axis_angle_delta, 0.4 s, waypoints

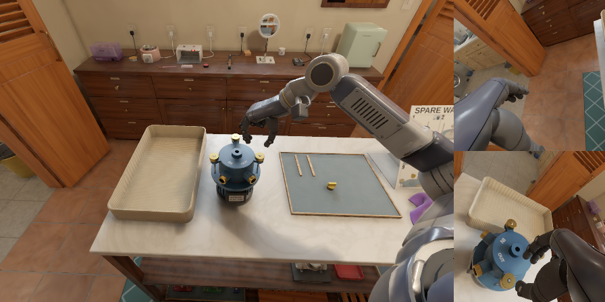R 503 -180 255, 0 0 -100, 57 82 0, 36, tips 15 21 125, 24 72 125, 6 72 125, -10 40 66, -21 39 59. L 377 441 308, 0 0 -100, -94 -35 -1, 96, tips 15 12 123, 21 -106 124, 4 -106 125, -13 -107 122, -28 -104 102. Base. Head -12 45. Camera 99 -4 638, 70 -15 -70, -21 -98 1

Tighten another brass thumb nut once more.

right position: -1.7 -0.7 -1.7; rotation: 0.01 0.01 1.00 22.9; thumb: 0.0 0.0 0.0; index: 0.0 0.0 0.0; middle: 0.0 0.0 0.0; ring: 0.0 0.0 0.0; little: 0.0 0.1 0.0
left position: 0.1 0.1 -0.1; rotation: 0.69 0.62 0.37 0.1
base: 0.0 0.0 0.0
